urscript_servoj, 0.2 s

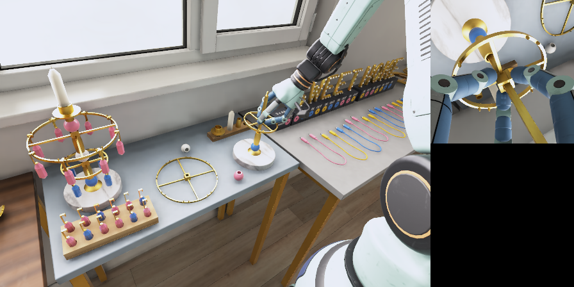R joints 33 25 114 54 41 -124, 438 -154 161, 32 35 -88, 59 65 47, 20, tips 0 -15 146, 16 10 147, -16 11 147. Torso joints 270. Base. Camera -16 363 574, 63 -46 -62, -54 -84 7
servoj([0.5693, 0.4437, 1.9958, 0.9343, 0.7208, -2.1618])
rq_move(220)
set_thumb([0.000, -0.015, 0.146])
set_index([0.016, 0.010, 0.147])
set_middle([-0.016, 0.011, 0.147])
set_torso([0.270])
set_base([0.000, 0.000, 0.0000])

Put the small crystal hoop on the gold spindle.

servoj([0.5696, 0.5029, 1.9989, 1.0036, 0.6948, -2.2481])
rq_move(247)
set_thumb([0.000, -0.013, 0.145])
set_index([0.010, 0.006, 0.144])
set_middle([-0.010, 0.007, 0.145])
set_base([0.000, 0.000, -0.0002])
